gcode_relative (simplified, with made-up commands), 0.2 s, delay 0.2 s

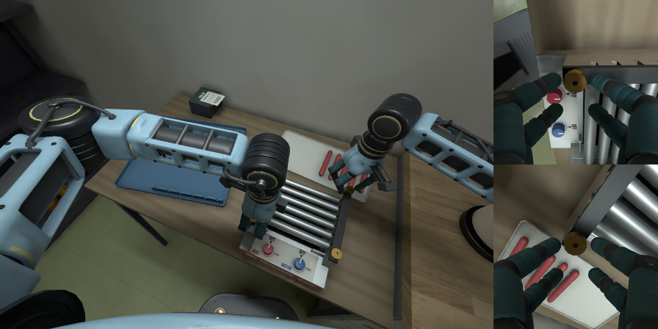R 439 -233 862, 0 0 -100, -25 97 0, 29, tips 18 -22 131, 19 23 131, -19 22 131, -19 -22 131. L 321 -9 862, -1 0 -100, 93 -37 -1, 28, tips 19 22 131, 19 -22 131, -19 -22 131, -19 22 131. Base. Camera 127 5 1346, 58 5 -81, 8 -100 0

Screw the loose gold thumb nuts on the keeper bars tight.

T1 G91 G1 X-6.5 Y4.2 Z-0.1 A0.1 B-0.1 C24.1 S28.8
T2 G91 G1 X7.4 Y3.3 Z0.4 A0.0 B0.0 C24.9 S27.6
